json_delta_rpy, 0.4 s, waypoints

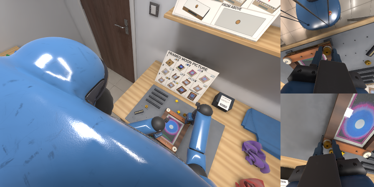R 489 -62 70, 0 0 -100, -58 82 0, 33. L 255 82 69, 0 0 -100, 39 92 0, 33. Base. Camera 80 46 862, 38 35 -86, 68 -74 0

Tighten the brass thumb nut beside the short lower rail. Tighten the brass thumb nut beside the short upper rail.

{"right": {"position": {"x": 0.4, "y": -0.4, "z": 0.2}, "rotation": {"roll": 0.0, "pitch": 0.0, "yaw": 35.0}}, "left": {"position": {"x": -0.6, "y": 0.0, "z": 0.7}, "rotation": {"roll": 0.0, "pitch": 0.0, "yaw": 35.1}}, "base": {"forward": -0.3, "left": -0.3, "turn_left": 0.0}}
